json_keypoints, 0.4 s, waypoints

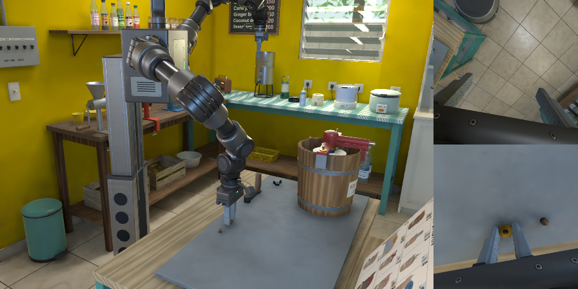R 384 -377 30, 0 0 -100, -39 -92 0, 23. L 449 474 526, 0 0 -100, 0 100 0, 110. Base. Camera 466 -1469 640, -11 95 -30, 99 12 1
{"right": {"points": [383.7, -376.7, 150.5, 392.1, -357.0, 30.5, 375.3, -396.2, 30.5]}, "left": {"points": [448.6, 473.8, 646.4, 448.6, 538.8, 526.3, 448.6, 408.8, 526.4]}, "base": [0.0, 0.0, 0.000]}

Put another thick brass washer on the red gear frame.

{"right": {"points": [376.6, -374.3, 180.1, 380.6, -365.0, 60.2, 372.7, -383.4, 60.1]}, "left": {"points": [448.8, 473.9, 646.2, 448.8, 538.9, 526.2, 448.8, 408.9, 526.2]}}
